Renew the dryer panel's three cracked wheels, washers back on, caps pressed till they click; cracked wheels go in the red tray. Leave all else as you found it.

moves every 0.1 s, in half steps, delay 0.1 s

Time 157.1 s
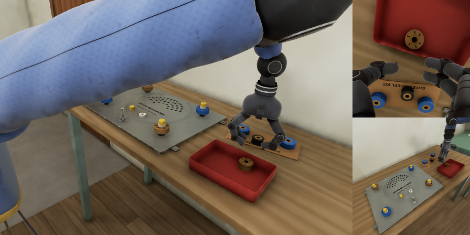C527 R570605417499600500409499541048t500464659i515535661m485534661e526494317

R531494567500466497500
R531496567501468499500
R531498564501468499500
R531498564501468499500e499500581
R526504557501468499500e498502575
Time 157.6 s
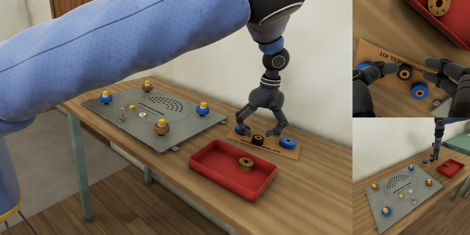C527 R579605434499600500401499511048t500464659i515535661m485535661e527492339

R520510546500468497500e508522556
R511514526501468499500e514534529
R505516510501470499500e510526512
R499508501501480499500e506514505
R496498502
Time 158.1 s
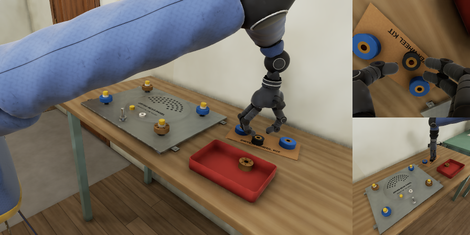C527 R584609443500600500402500482048t500464659i515535661m485535661e527495351

hold
hold
R501506499
R504516496
R503524494
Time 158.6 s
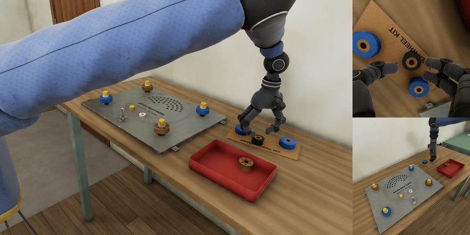C527 R584610443500600500402500481048t500464659i515535661m485535661e528495351

R500526497
R497524500
R496520502t500504499i500496499m500496499e511530502
R497512500t500511499i500489499m500489499e510526501
R499506499t500502500i500499500m500499500
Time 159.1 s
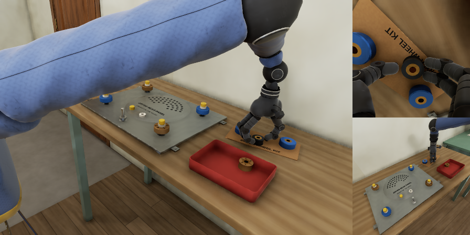C527 R584618442500600500402500481045t500466659i515533661m485533660e530500351

Rt500503500i500497500m500497500
Ri500499499m500498499
Rt500505498i500494498m500495498
Rt500508497i500493497m500493497
Rt500508497i500493498m500493498
Rt500508497m500493498
